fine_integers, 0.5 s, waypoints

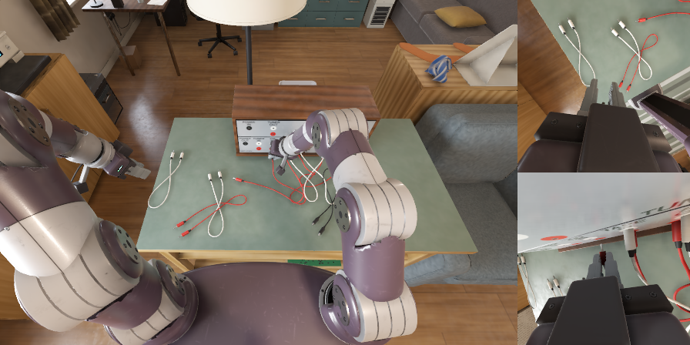R 615 -58 52, 41 33 -85, -1 -93 -36, 10. L 417 337 235, 29 -25 -92, -65 -76 0, 24. Base. Head 0 55. Camera 40 1 784, 56 0 -83, 0 -100 0
61480,-5829,5173,-27191,1207,-5810,1040,41676,33703,23499,27718,-10290,5499,2361,0,0,0,-11,9608

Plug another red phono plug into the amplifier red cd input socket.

62606,-5858,5137,-27189,1196,-5823,16,41706,33775,23497,27692,-10279,5521,2360,0,-4,-1,-2,9610
